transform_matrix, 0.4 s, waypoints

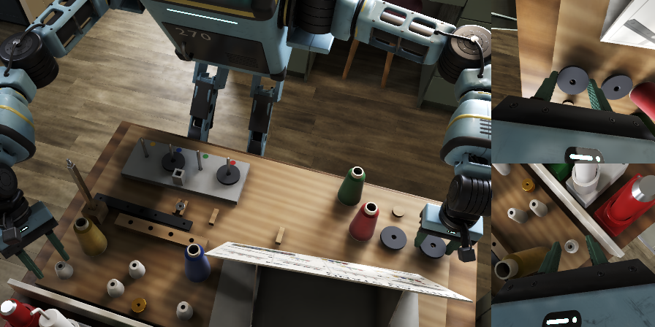R 739 -136 76, 25 43 -86, 86 -51 0, 48. L 435 626 33, 1 -1 -100, 2 -100 1, 57. Base. Camera 985 360 966, -56 -17 -81, -30 95 0
right matrix: 0.440 0.861 0.255 0.739 0.743 -0.509 0.435 -0.136 0.504 -0.002 -0.864 0.076; gripper: 0.048
left matrix: 1.000 0.022 0.007 0.435 0.022 -1.000 -0.011 0.626 0.007 0.012 -1.000 0.033; gripper: 0.057
base: 0.000 0.000 0.000

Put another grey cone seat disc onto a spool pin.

right matrix: 0.442 0.860 0.255 0.739 0.742 -0.510 0.435 -0.136 0.504 -0.003 -0.864 0.077
left matrix: 0.999 -0.047 0.010 0.435 -0.047 -0.999 -0.012 0.608 0.011 0.011 -1.000 0.100; gripper: 0.047
